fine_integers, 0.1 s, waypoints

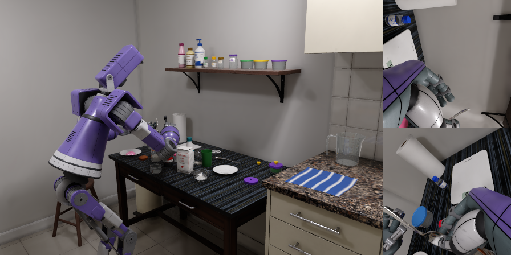R 525 158 170, -24 91 -34, 91 9 -40, 0, tips 15 40 125, 24 55 125, 6 53 125, -10 43 56. L 533 241 242, 27 -87 41, -91 -9 41, 28, tips 15 -25 124, 23 -68 126, 6 -68 125, -10 -40 66. Base. Camera -665 -1526 710, 64 73 -23, 75 -67 -2
52455,15757,17034,-15085,-12547,-5857,0,1476,4020,12452,2356,5483,12537,590,5274,12514,-1002,4276,5567,53254,24097,24193,11438,-4866,12334,2809,1508,-2507,12401,2343,-6815,12572,632,-6817,12473,-981,-4030,6598,0,0,0

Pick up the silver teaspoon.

52473,15736,17080,-15148,-12544,-5842,0,1412,5499,11879,2249,4831,12318,547,4564,12146,-998,4195,5620,54301,22108,25419,11550,-4768,11937,2811,1518,-2483,12403,2355,-6823,12612,630,-6835,12479,-980,-4028,6668,-15,8,0
